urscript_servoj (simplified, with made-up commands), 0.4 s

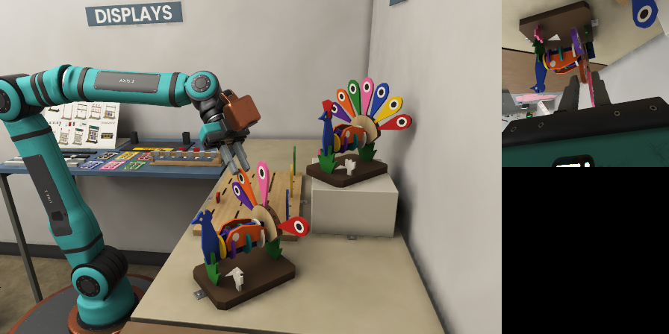R joints 23 -18 112 -37 59 60, 486 -308 1063, 22 -66 -72, 95 32 0, 22. Camera 332 -1068 1351, 22 91 -35, 97 -24 -4
servoj([0.4049, -0.3197, 1.9624, -0.6488, 1.0279, 1.0499])
rq_move(205)

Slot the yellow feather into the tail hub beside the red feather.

servoj([0.1762, -0.3020, 1.8724, -0.7328, 1.3026, 1.2869])
rq_move(191)
